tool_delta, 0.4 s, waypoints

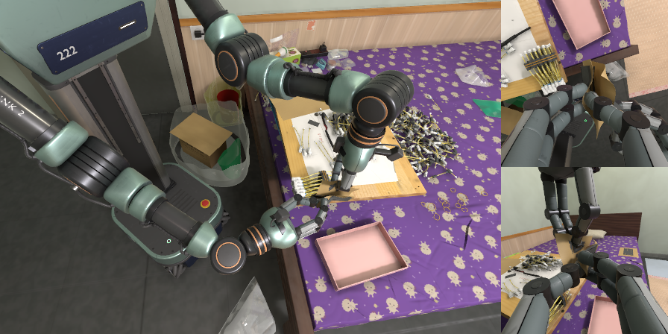R 161 524 277, 87 0 49, 49 0 -87, 0, tips 0 -3 145, 12 0 146, -12 5 147. L 209 502 325, 0 100 -1, -24 -1 -97, 0, tips 0 8 146, 12 -4 147, -12 -3 147. Camera 1390, 1 81 59, 100 -1 0

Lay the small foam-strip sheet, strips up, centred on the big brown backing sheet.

R500500500500500500500t500515492i500491496m500487494 L497489500500500500500t500484492i500510496m500512494
